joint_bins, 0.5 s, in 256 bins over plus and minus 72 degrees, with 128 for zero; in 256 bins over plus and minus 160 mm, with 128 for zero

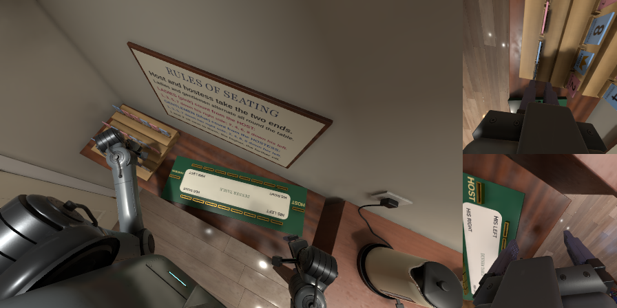R joints -28 13 -17 132 16 -102 49, 252 -204 935, 0 0 -100, -69 -73 0, 94. L joints -11 -6 50 114 20 -104 27, 209 522 913, 0 0 -100, 99 11 0, 20. Torso joints 564. Base. Camera 207 31 1672, 31 20 -93, 55 -84 0

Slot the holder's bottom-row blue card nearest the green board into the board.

128 128 128 128 128 128 128 255 127 125 131 129 128 130 125 54 128 128 128 128
